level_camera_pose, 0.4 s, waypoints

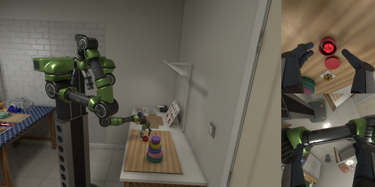R -329 223 938, 0 100 0, 85 0 -52, 126, tips 0 -75 146, 12 74 147, -12 74 147. L 91 876 1543, 1 100 -1, 78 0 63, 74, tips 0 45 145, 12 -45 147, -12 -46 147. Base. Camera 1742, 1 27 96, 100 -4 0
R418556485500600500585500448126t500500500i500500500m500500500 L523719636501600499578500563074t500500500i500500500m500500500 B500500500

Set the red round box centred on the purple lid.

L523724636501600499578500563059t500492500i500507500m500508500
